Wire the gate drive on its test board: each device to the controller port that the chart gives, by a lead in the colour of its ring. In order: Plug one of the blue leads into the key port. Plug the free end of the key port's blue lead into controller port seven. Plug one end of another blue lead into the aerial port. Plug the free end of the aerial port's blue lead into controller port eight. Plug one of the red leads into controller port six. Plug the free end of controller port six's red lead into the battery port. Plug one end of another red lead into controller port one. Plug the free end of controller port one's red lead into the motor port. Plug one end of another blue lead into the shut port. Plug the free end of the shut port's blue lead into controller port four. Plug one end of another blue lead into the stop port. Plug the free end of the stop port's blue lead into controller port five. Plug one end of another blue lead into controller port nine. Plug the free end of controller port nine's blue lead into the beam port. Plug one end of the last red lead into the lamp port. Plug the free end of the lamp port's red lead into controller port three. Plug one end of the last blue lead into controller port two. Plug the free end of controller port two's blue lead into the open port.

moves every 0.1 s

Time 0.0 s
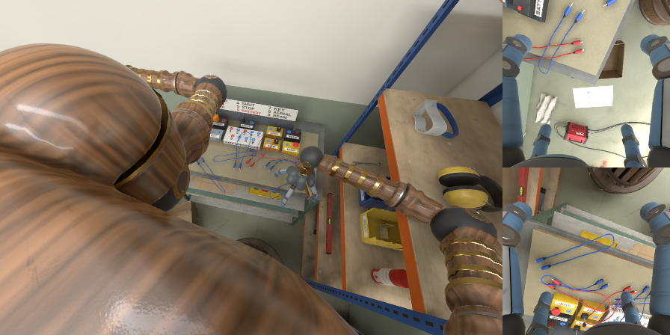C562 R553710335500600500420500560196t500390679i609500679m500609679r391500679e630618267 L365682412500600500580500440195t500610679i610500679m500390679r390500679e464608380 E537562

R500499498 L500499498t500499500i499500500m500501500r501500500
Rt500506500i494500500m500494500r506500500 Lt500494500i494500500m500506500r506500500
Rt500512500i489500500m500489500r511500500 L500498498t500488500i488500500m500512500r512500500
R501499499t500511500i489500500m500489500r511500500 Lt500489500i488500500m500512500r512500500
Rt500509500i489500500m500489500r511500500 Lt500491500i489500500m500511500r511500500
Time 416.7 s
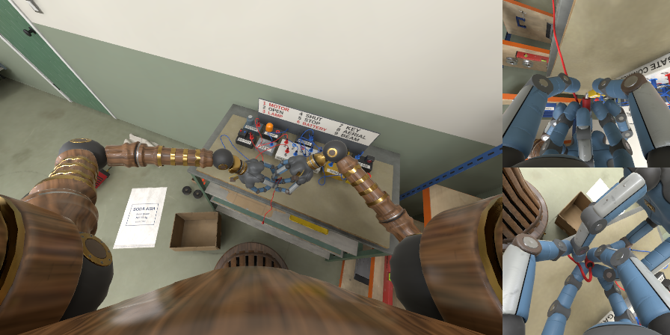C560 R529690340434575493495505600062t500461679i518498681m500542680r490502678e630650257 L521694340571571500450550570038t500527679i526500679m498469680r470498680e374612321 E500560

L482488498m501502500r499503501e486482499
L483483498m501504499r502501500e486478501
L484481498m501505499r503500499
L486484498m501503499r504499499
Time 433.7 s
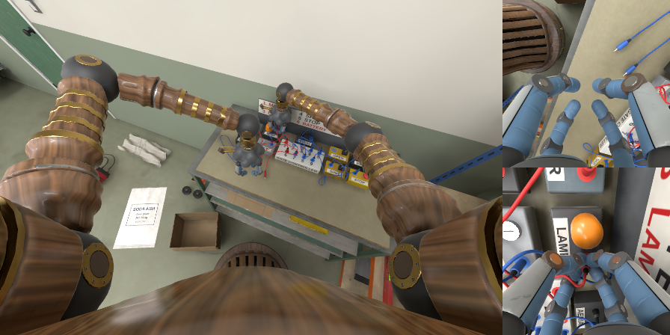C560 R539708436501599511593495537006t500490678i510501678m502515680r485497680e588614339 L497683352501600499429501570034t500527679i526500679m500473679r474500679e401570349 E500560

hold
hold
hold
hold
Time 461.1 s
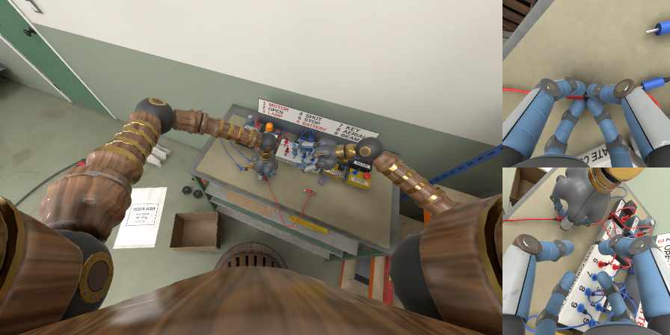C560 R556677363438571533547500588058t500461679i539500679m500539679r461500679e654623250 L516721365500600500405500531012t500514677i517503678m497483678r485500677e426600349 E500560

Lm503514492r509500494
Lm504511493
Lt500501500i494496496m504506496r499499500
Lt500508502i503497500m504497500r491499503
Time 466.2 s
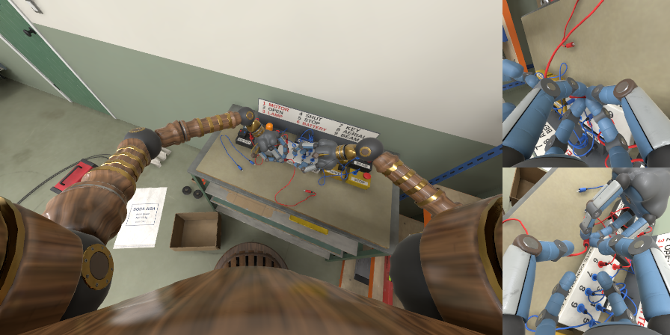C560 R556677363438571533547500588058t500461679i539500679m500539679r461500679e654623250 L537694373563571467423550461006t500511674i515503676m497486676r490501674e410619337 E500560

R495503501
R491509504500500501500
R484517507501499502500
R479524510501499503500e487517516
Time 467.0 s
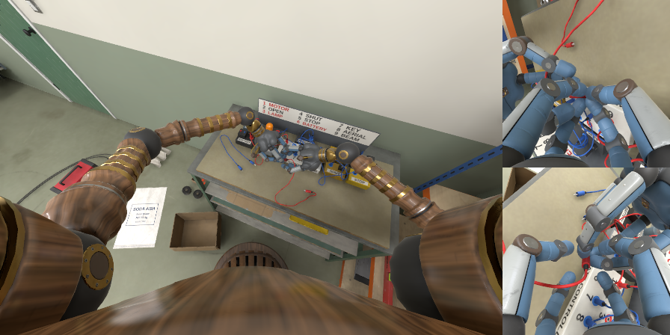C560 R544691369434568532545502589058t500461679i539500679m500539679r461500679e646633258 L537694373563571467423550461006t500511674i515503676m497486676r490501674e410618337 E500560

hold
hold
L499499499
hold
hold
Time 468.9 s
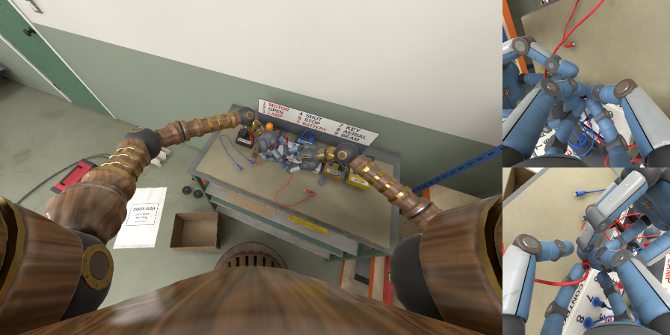C560 R543691370434568533545501589058t500461679i516500680m500539679r484500680e645634259 L537694373563571467423550461007t500513676i515503676m497486676r489500674e410618337 E500560

Rr510500497 Lt500498499i492497496m503508496r504500498
Rr512501496 Lt500497498i491497495m503509495r506500497
Ri495499498r514501495 Li490497494
Ri491499495r514501493
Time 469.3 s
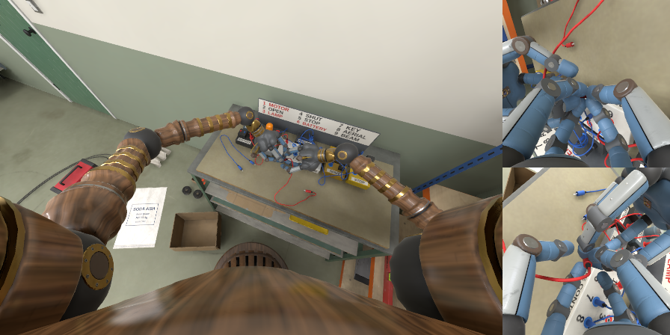C560 R543691370434568533545501589058t500461679i517500681m500539679r488500680e645633259 L537694373563571467423550461006t500512675i514504676m497486676r489500675e410618337 E500560

Ri486499493r513501492
Ri482499490r509501493 Lt500501500i496496497m503504497r501500499
Ri478498487r506501495 Lt500509502i505496500m503494500r491500502
Ri478498486r505501495 Lt500514503i512496502m503488502r485500504
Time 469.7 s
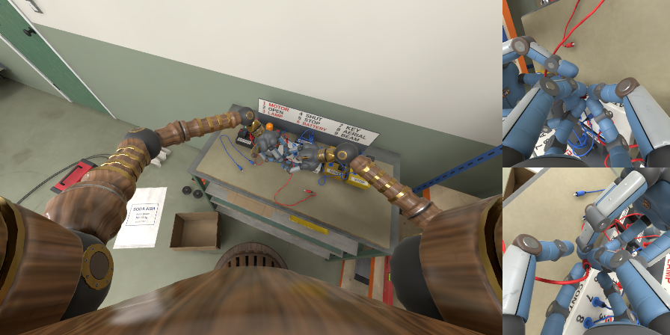C560 R543691370434568533545501589058t500461679i513500679m500539679r485500680e645634259 L537694373563571467423550461014t500517676i517503676m498484675r485501675e410618337 E500560

Lt500512503i512497503m503487503r486499504
Li510497503m502488504
Li507498502m500496502
R498499498 L498499500
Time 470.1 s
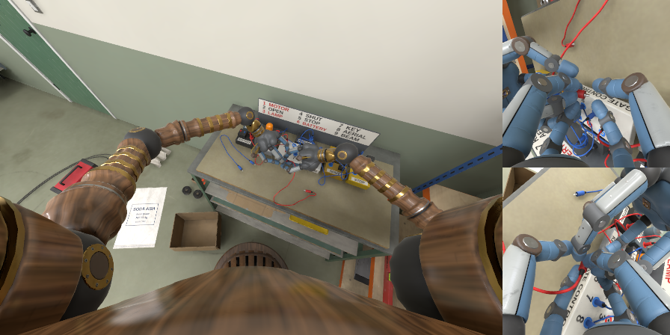C560 R543691370434568533545501589059t500461679i507498675m500539679r480501681e645634259 L537694373563571467423550461034t500527679i528500679m501473679r474500679e410618337 E500560

L496499500
L491497503
R499499499 L486494507i500499500m499500500
L487490514i498500499
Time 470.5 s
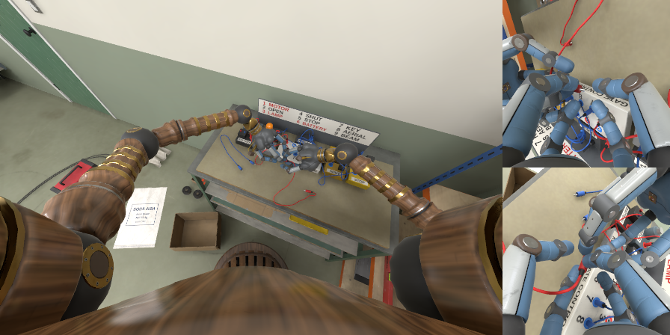C560 R543691370434568533545501589059t500461679i507498675m500539679r479501681e645634259 L533693376563571467423550460034t500527679i530499680m500473679r474500679e408618337 E500560

L491487518i497501499e506490507
L493486520i497501499e509488509
L494486520
L495491512
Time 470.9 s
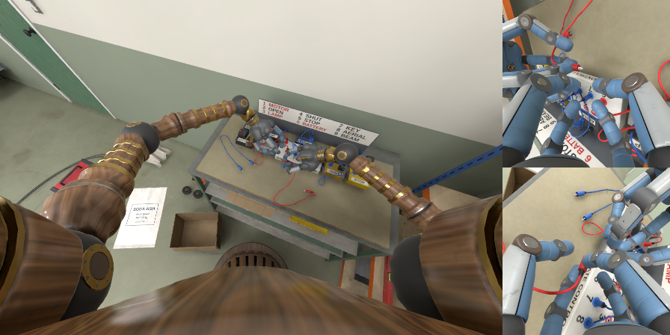C560 R543692370434568533545501589059t500461679i507498675m500539679r479501681e645634259 L531687385563571467423550461034t500527679i528500679m500473679r474500679e410614340 E500560

Li499500500
hold
hold
hold
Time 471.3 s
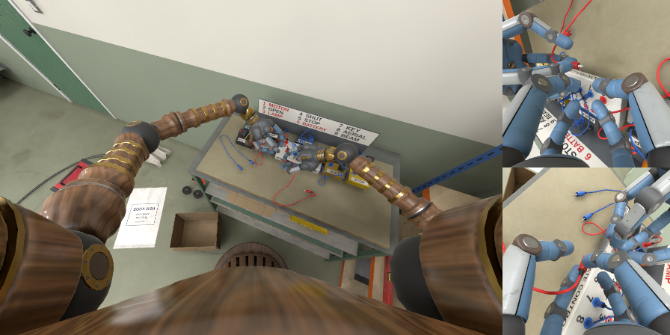C560 R543692370434568533545501589059t500461679i507498675m500539679r479501681e645634259 L531687385563571467423550461034t500527679i527500679m500473679r474500679e410614340 E500560

Rt500512500i508503505m500489501
Rt500514503i511505506
Rt500514503i512506507m500489501
Rt500517499i507505504m500489500r507499497
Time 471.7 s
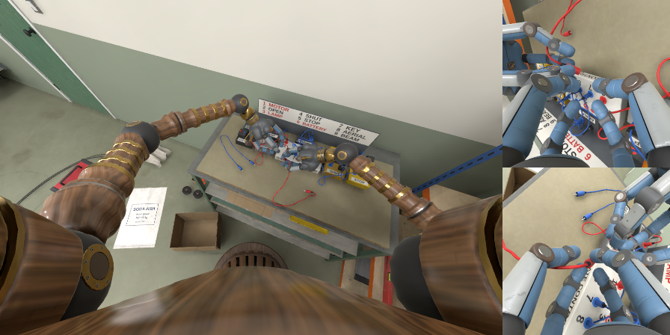C560 R543692370434568533545501589036t500474681i519502682m500530680r488501677e645634259 L530687385563571467423550461034t500527679i527500679m500473679r474500679e410614340 E500560

Ri498501501m500489500
Ri492498497m500489499 L499499499
Rt500503499i492498497m500489498r502500499
Ri494499498
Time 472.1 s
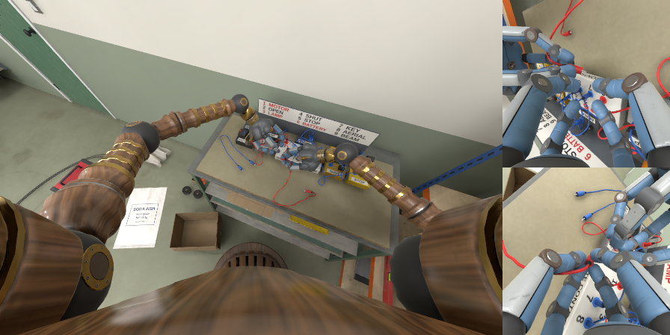C560 R543692370434568533545501589012t500486679i519503683m500517680r490500677e645634259 L531687385563571467423550461034t500527679i527500679m500473679r474500679e410614340 E500560

Ri495501498m500490497r503500498
Rt500503499m500487496
Rt500504499i495502498m500486496
Rt500506498m501484493
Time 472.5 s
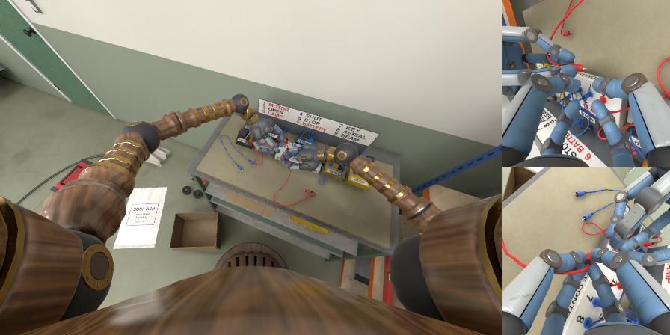C560 R543692370434568533545501589009t500486680i519503684m499514682r490500677e645634259 L531687385563571467423550461034t500527679i527500679m500473679r474500679e410614340 E500560

Ri484497493m501490495r501500500
Rt500514492i471497484m501478487r513500493
Rt500522486i460497474m501467477r524500484
Rt500523486i461497474m501466477r525501483
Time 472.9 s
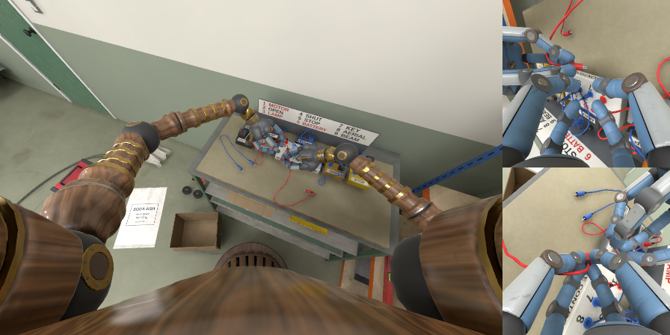C560 R543692370434568533545501589006t500487680i517503683m498513681r491499677e645634259 L531687385563571467423550461034t500527679i527500679m500473679r474500679e410614340 E500560

Rt500518489i467497479m502473482r519501488
Rm502473482
hold
Ri466497479m502472482
Rt500519489i466497478m502472481r520501487
hold
Rt500519488i464497477m502470480r521501486
R499498499t500520487i464497476m502470479r522501485 L496498497
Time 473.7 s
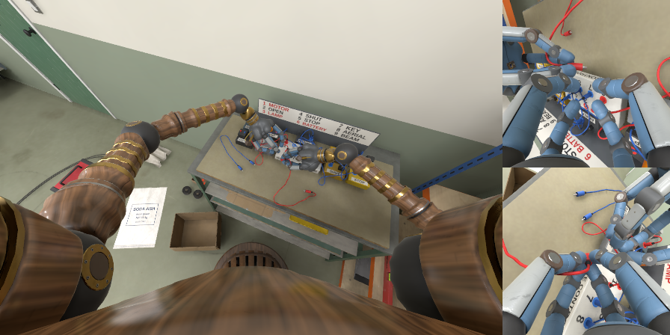C560 R543692370434568533545501589006t500487680i517503683m498512681r491499676e645634259 L530687385563571467423550461034t500527679i527500679m500473679r474500679e410614340 E500560

R499492503499501500500i463497476m502469479 L482494490
R498486509497503498500t500521487i462497475m502469478r523501484 L466490483e466498490
R497486527492506495500m502468478 L458488480e459497486
R496487545489509493500i461497474m502467477r524501484 L460488481e464498485
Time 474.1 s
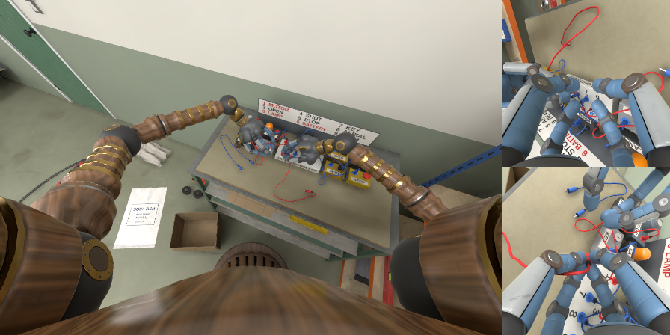C560 R543687379439573531551507586006t500487679i517503683m498512681r491499676e645631267 L517683379563571468423550461034t500527679i527500679m500473679r474500679e396613336 E500560

R496491552488512492500t500523485i459497471m502465474r526501481e477499563 L475494488e480499491
R498495550487514490500t500524485i458497471r527501481e465512555
R499498547487515490500e466503557
R499497547488516489500e472484563
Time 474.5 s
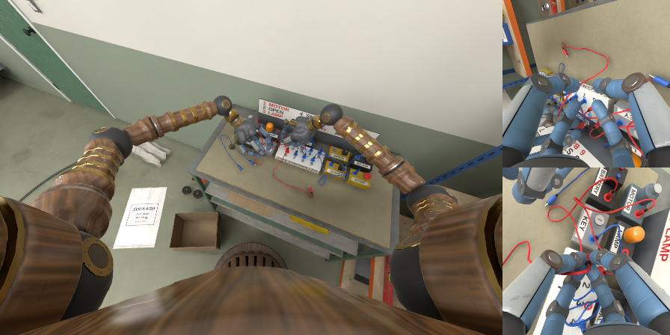C560 R543685400456586525569515571005t500487679i516504683m497512680r491499676e634631292 L513682376563571467423550461034t500527679i527500679m500473679r474500679e391612332 E500560

R498496548489517488500e471473566 L500498498
R496498549490518488500e466471564
R496501551491518488500e459470562
R495508550493516488500e453473557
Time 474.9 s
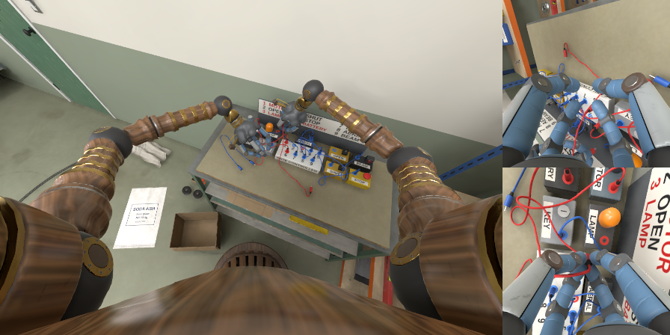C560 R543686422477595519586511549005t500487679i516505683m496512680r491498676e620620319 L513682376563571467423550461034t500527679i527500679m500473679r474500679e391612332 E500560

R494522543495514490500e450483546
R494531532497511492500
R497528517
R500517505501502498500
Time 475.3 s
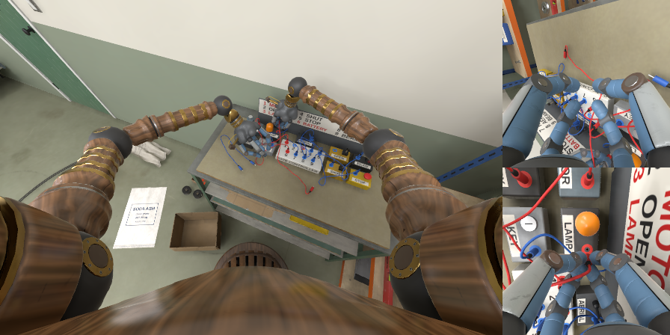C560 R541698433488598515592506538005t500487679i516505682m496512680r491498676e604615332 L514682375563570467423550461034t500527679i527500679m500473679r474500679e391612331 E500560

R502507499
hold
hold
hold
